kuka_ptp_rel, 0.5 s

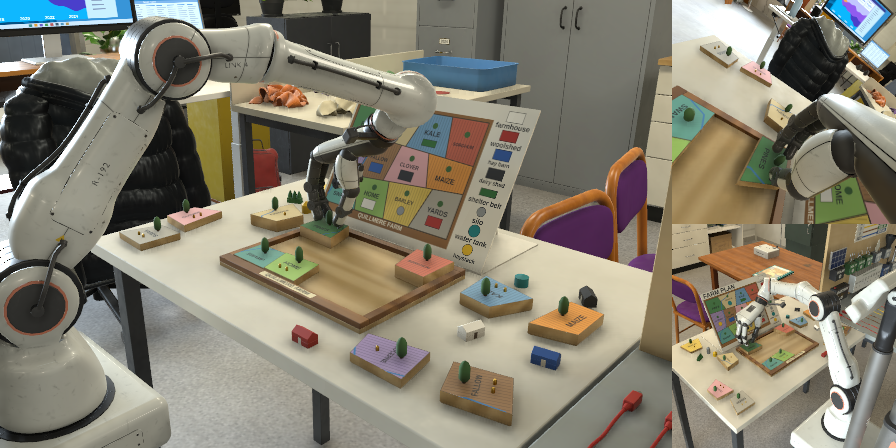R joints 14 30 78 10 104 -142, 631 15 855, -4 12 -99, 5 99 12, 22, tips 22 45 176, 34 88 178, 9 89 178, -14 58 86, -31 56 78. Torso joints 315. Base. Camera -195 -837 1284, 66 67 -35, 71 -70 -1

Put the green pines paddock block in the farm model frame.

PTP_REL {A1 -0.01, A2 -0.50, A3 -0.96, A4 -0.75, A5 1.47, A6 0.29}
GRIP(23.0)
SET_index({index_x -1.0, index_y 0.3, index_z 0.0})
SET_ring({ring_x 0.2, ring_y 1.1, ring_z 4.7})
SET_little({little_x 0.3, little_y -1.9, little_z 6.0})
